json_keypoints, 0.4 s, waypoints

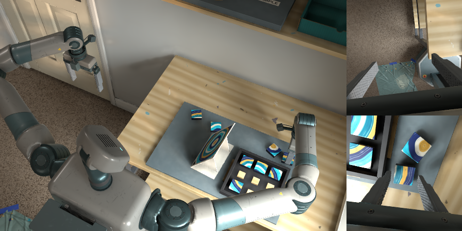R 689 -498 59, 0 0 -100, 100 8 0, 62. L 481 395 301, 0 0 -100, 0 -100 0, 128. Base. Camera -303 -448 1578, 51 28 -82, 46 -89 -1
{"right": {"points": [688.4, -497.8, 178.9, 647.5, -501.5, 58.9, 729.5, -494.6, 59.0]}, "left": {"points": [480.7, 394.9, 420.6, 480.7, 320.7, 300.7, 480.5, 468.7, 300.5]}, "base": [0.0, 0.0, 0.000]}

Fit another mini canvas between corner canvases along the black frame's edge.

{"right": {"points": [688.4, -498.6, 155.0, 649.9, -501.6, 35.0, 726.9, -494.6, 35.0]}, "left": {"points": [480.5, 394.6, 420.7, 480.6, 320.5, 300.8, 480.3, 468.5, 300.7]}, "base": [0.0, 0.1, 0.000]}
